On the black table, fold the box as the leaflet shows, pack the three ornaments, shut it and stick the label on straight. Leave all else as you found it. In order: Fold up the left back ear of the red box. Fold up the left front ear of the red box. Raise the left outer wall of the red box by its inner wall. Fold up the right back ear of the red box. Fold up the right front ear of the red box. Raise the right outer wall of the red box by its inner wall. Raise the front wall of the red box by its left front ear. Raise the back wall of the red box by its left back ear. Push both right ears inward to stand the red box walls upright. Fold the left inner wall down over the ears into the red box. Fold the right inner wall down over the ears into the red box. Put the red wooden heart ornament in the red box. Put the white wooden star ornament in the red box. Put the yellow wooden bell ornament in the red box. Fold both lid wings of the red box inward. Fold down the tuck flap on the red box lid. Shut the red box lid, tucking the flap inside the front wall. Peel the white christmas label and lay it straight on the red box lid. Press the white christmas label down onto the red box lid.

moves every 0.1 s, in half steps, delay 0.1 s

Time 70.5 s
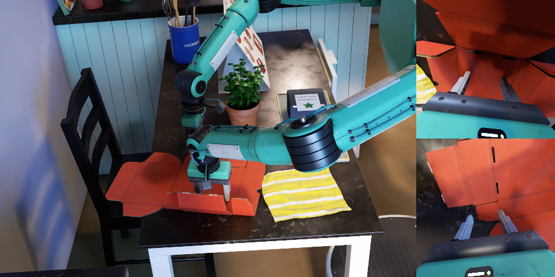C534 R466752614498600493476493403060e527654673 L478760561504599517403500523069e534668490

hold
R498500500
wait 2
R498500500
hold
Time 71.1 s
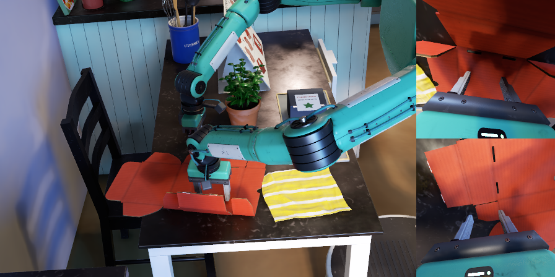C534 R466752614499600493476493403060e527654673 L478760561504599516403500523069e534668490

R498500498
hold
hold
hold
R500528500500502500500
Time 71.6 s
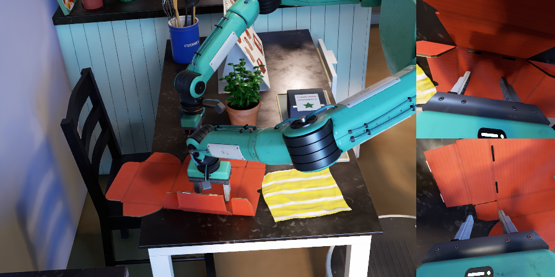C534 R466752614499600493476493403060e527654673 L478760561504599516403500523069e534668490

R502550498
R501548496
R499528496e500518486
R497514490e499508480
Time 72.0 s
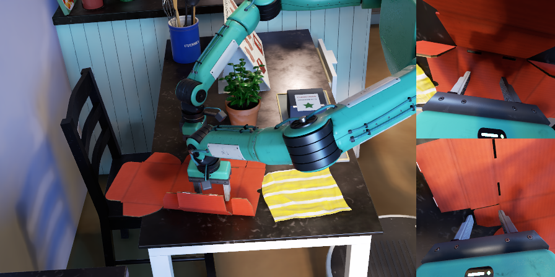C534 R466759613499600493476493403060e527660671 L478760561504599516403500523069e534668490

R496510484
R496502484
R496490484
R496476486
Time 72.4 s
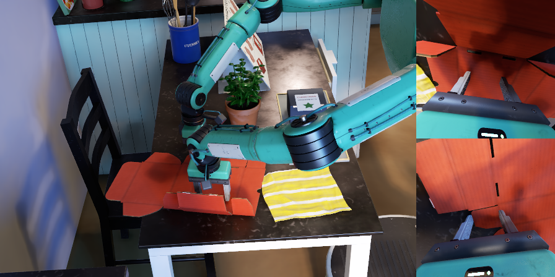C534 R466760612499600495475495403062e527660668 L478760561504599516403500523069e534668490

R497466482
R496462474
R495460466
R492462455
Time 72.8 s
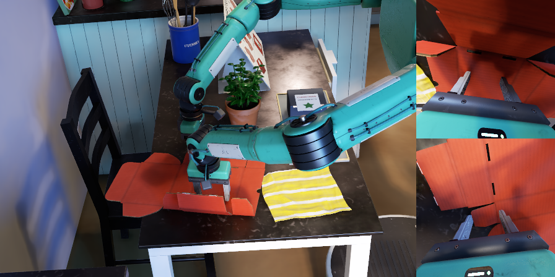C534 R465753610499600495475495403063e527655667 L478760561504599516403500522070e534668490

R488468445
R487482433490500503500e499506462
R484496428482500505500e499512462
R484516430478500505500e500534470
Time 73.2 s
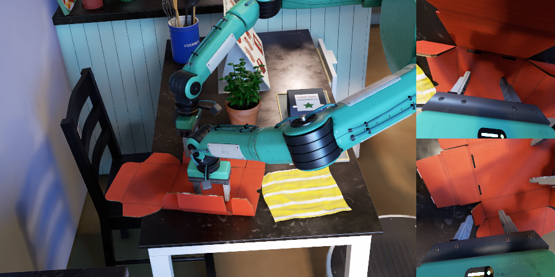C534 R463745601498600494475493403061e526654661 L478760561504599516403500522070e534668490

R487534437477500505500e501548480
R489552453475500506500e505552493
R494558469473500506500
R496542482478500505500
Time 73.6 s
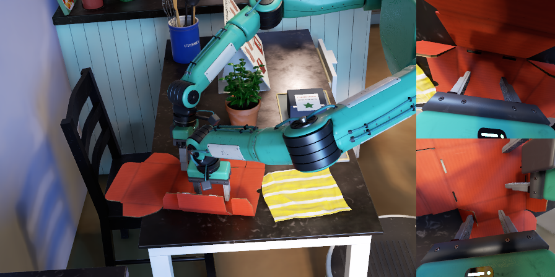C534 R459751586494597476476476406060e527664657 L478760561504599517403500522070e534668490

R499526496484500504500
R511480509496500503500
R527442520506500499500
R545434536512500498500e497422553
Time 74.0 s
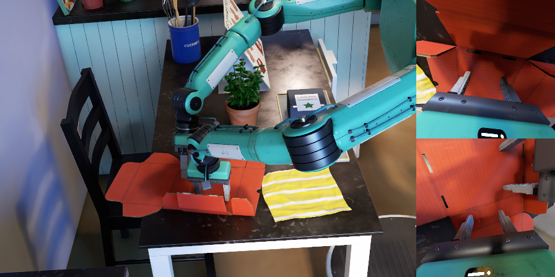C534 R461752586492595470476468408060e527661663 L478760561504599517403500522070e534668490

R565450547512500496500e502422556 Le499518508
R578470552512500496500e506432556
R584482551512500496500e509440549
R589500542513500494500e508452531
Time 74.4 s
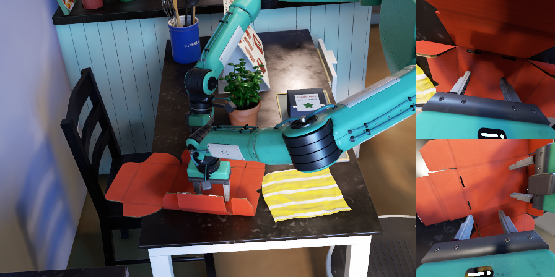C534 R476742596493597477476476406060e528644676 L478760561504599516403500522070e534668490

R591514532513500494500e507468519
R594528519514500496500e505496520
R590536511514500496500
R590542509511500494500e498518502
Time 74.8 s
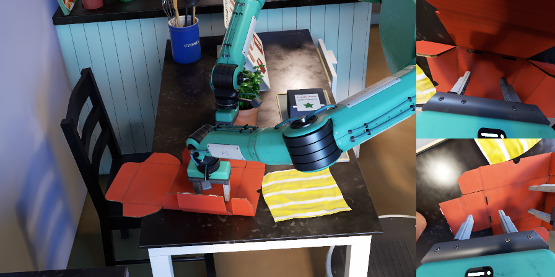C534 R496746601496599487475486404060e529641679 L478760561504599516403500522070e534668490

R584538506512498496500e499526504
R551524505
hold
R500500500
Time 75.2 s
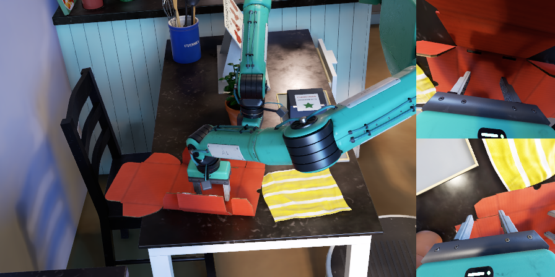C534 R510752603498600493476493403060e529644680 L478760561504599516403500522070e534669490

hold
R500504500
R498526498
R500546498502500498500
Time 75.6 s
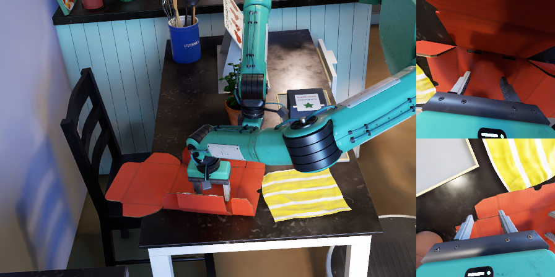C534 R510752602498600493476493403060e529644680 L478760561504599516403500522070e534669490

R500544498
R497528496
R497514490
R496508484
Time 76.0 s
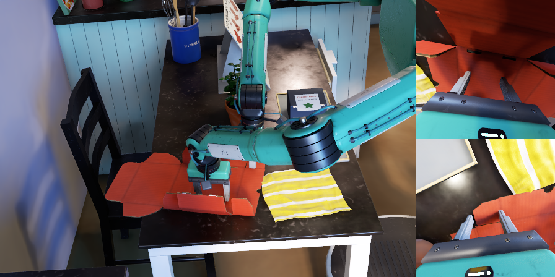C534 R510760602499600494476494403060e528650677 L478760561504599516403500522070e534669490

R495500482
R498490486
R498476488e499486496
R496466484e500478498
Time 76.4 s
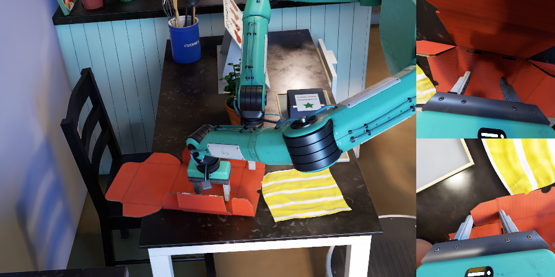C534 R509759600499600495476495403062e528649676 L478760561504599516403500523070e534668490

R495462477e499482492
R492462469e501480490
R490462457
R486466445494500501507
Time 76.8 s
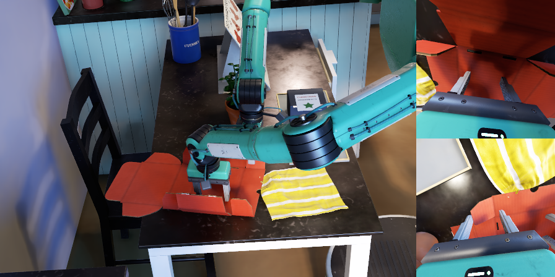C534 R509751597500600496475496403063e528644673 L478760561504599516403500523070e534669490

R483476438490500503500
R483484438486500504500
R485500437482500504500e497516480
R486516441478500505500
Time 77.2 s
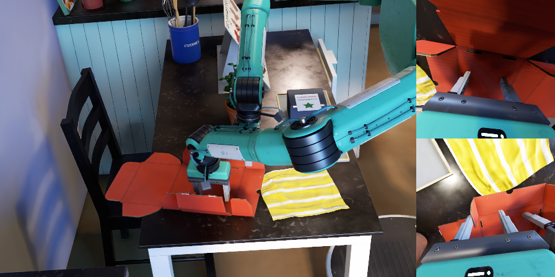C534 R506746585498599489476489404060e527645668 L478760561504599516403500523070e534669490

R489534451477500505500
R491546467477500505500
R494544485480500505500
R497534496484500504500
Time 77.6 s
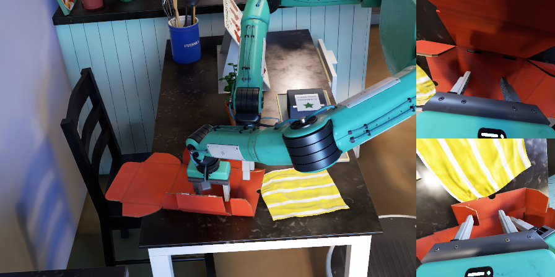C534 R503753574494596474476473407060e527654667 L478760561504599516403500523070e534669490

R500518502
hold
R500516500
hold
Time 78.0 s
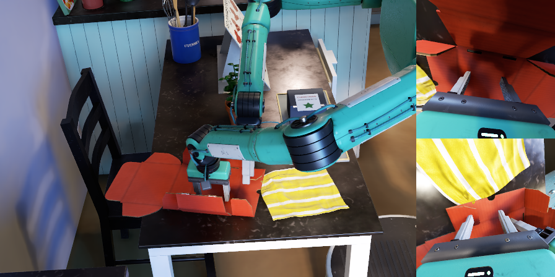C534 R503755574492594468477467409059e527657669 L478760561504599516403500523070e534669490

R501512504500500500500
R502492516510500499500e499476494
R507470535523500495491
R514470557529500492500
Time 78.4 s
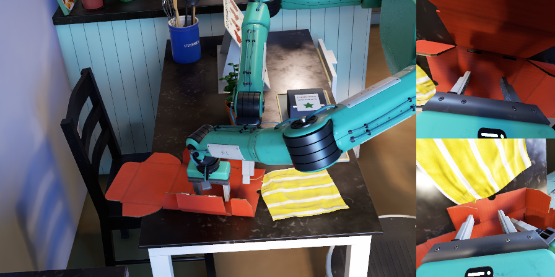C534 R503755575493596471477470407060e527655668 L478760561504599516403500523070e534668490

R518486572531500492474 L506524501500500500530
R517504574529500492500e502474502 L504506501
R515510565525498494500e503484495 L506488501502498500500e501496496
R512506539518498495500 L506486501
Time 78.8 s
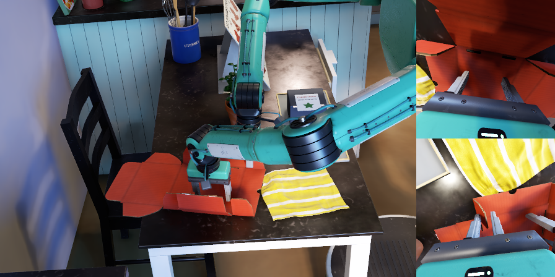C534 R506752591499600495475495403024e527646668 L478760561504599516403500523099e534668489

L502488502
L506496501500500500500
R502500502500500502476 L502496502
R502500502
